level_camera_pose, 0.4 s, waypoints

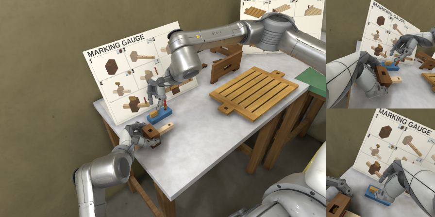R -71 505 587, -20 97 -14, -58 -1 82, 15, tips 15 29 134, 17 73 135, 7 47 80, -11 44 71. L -85 544 473, 67 54 51, 60 0 -80, 53, tips 13 -16 134, 25 -85 135, 6 -86 135, -11 -86 131. Camera 584, -5 67 74, 100 8 0
R482626397480597486442499582015t500500500i500500500m500500500r500500500 L479636368567554551560500420053t500500500i500500500m500500500r500500500

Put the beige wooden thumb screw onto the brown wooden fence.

R481634396481597485441500580014t500501500r500500499 L479637368567554551560500420039t502450482i497530492m500517496r500508499
